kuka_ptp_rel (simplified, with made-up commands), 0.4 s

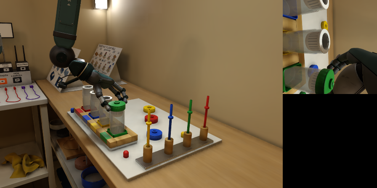R joints 17 55 137 -64 -54, 463 -146 153, 25 -59 -77, 92 39 0, 65, tips 15 7 124, 21 87 126, 4 87 125. Torso joints 829. Base. Camera 137 -797 418, 53 80 -30, 84 -55 2

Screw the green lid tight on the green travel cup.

PTP_REL {A1 -0.01, A2 0.12, A3 0.04, A4 -0.44, A5 -0.17}
GRIP(54.5)
SET_thumb({thumb_x -0.1, thumb_y 5.8, thumb_z 0.0})
SET_index({index_x 0.0, index_y -3.9, index_z 0.0})
SET_middle({middle_x 0.0, middle_y -6.0, middle_z 0.1})
